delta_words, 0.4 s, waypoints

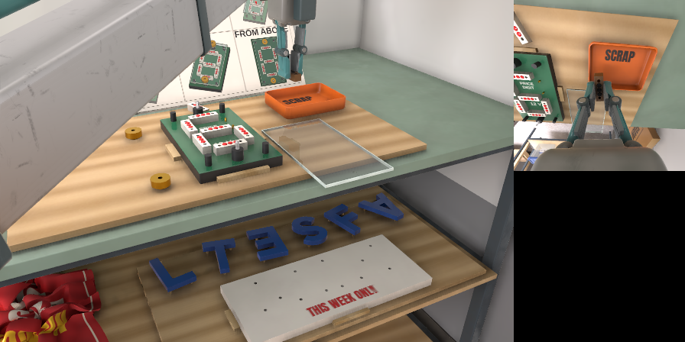R 57 250 834, 0 100 0, 86 1 52, 13. Base. Camera 347, -1 48 88, 100 1 0

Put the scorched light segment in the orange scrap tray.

R right 34 down 28 away 32 ccw 2 close 6 B499500500
